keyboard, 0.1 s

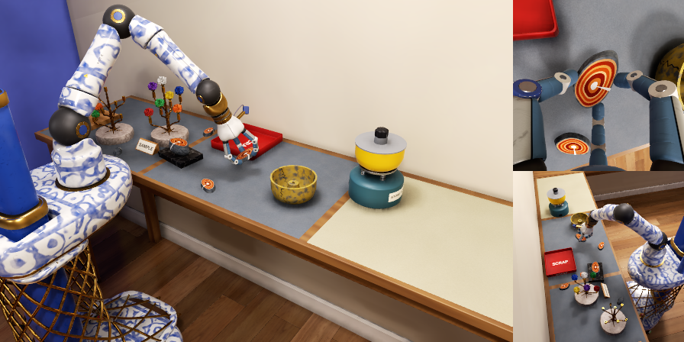R -60 701 1334, 40 91 12, 30 -1 -95, 49, tips 0 -37 147, 25 15 145, -28 15 146. Base. Camera 1631, -2 50 87, 100 3 0

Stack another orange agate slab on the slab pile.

> a5 r2 w3 i1 e1 x15
